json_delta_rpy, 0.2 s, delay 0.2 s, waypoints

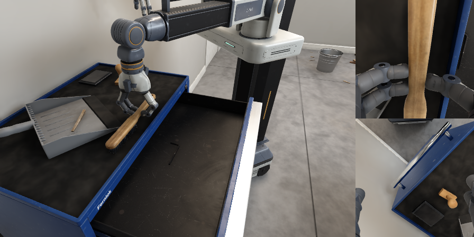R 538 18 351, 0 0 -100, 0 100 0, 126, tips 0 -75 146, 12 74 147, -12 74 147. L 698 429 130, 2 1 -100, -70 71 -1, 13, tips 0 18 129, 12 -13 130, -12 -12 131. Camera 814 1002 534, -32 -74 -59, -91 41 -2

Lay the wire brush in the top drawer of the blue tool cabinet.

{"right": {"position": {"x": -0.4, "y": 0.1, "z": 0.2}}, "left": {"position": {"x": -24.6, "y": 24.5, "z": 27.2}, "rotation": {"roll": 0.0, "pitch": -0.1, "yaw": 0.5}, "grip": 0.00, "thumb": {"thumb_x": 0.0, "thumb_y": -12.1, "thumb_z": -6.7}, "index": {"index_x": 0.0, "index_y": 9.3, "index_z": -4.7}, "middle": {"middle_x": 0.0, "middle_y": 11.6, "middle_z": -5.9}}}
